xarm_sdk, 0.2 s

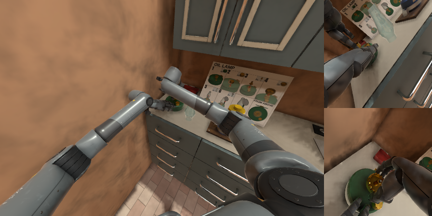R 705 -299 91, 1 -1 -100, 68 -73 1, 58, tips 16 9 124, 27 85 125, 6 83 125, -14 43 57. L 620 -169 23, 5 -13 -99, -27 95 -14, 29, tips 58 -103 74, 34 -145 95, 6 -153 101, -22 -144 97. Base. Head -17 41. Camera 127 -23 530, 72 -22 -66, -30 -96 0
right.set_servo_cartesian([705.1, -299.1, 90.7, 179.2, -0.2, 43.2])
right.set_gripper_position(518)
right.move_thumb(16.4, 9.1, 123.7)
right.move_index(27.0, 84.6, 124.9)
right.move_middle(5.6, 83.4, 124.8)
right.move_ring(-13.5, 42.7, 56.7)
left.set_servo_cartesian([619.8, -168.7, 23.4, -172.1, 0.8, -164.1])
left.set_gripper_position(259)
left.move_thumb(57.8, -103.2, 74.3)
left.move_index(33.6, -144.6, 94.5)
left.move_middle(5.6, -153.2, 101.1)
left.move_ring(-21.9, -144.4, 97.1)
base.move(0.0, 0.0, 0.0)
head.move(-17.2, 41.4)

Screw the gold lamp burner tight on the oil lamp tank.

right.set_servo_cartesian([706.5, -300.3, 87.3, 179.7, 0.0, 69.8])
right.set_gripper_position(596)
right.move_thumb(16.4, 4.8, 123.8)
right.move_index(27.3, 87.4, 124.9)
right.move_middle(5.6, 87.8, 124.8)
right.move_ring(-13.5, 40.1, 63.4)
left.set_servo_cartesian([618.5, -164.2, 6.2, -177.1, -0.2, -164.2])
left.set_gripper_position(125)
left.move_thumb(58.0, -103.6, 74.5)
left.move_index(33.4, -144.1, 95.5)
left.move_middle(4.6, -124.7, 123.5)
left.move_ring(-22.0, -144.1, 96.4)
base.move(-0.1, 0.0, 0.0)
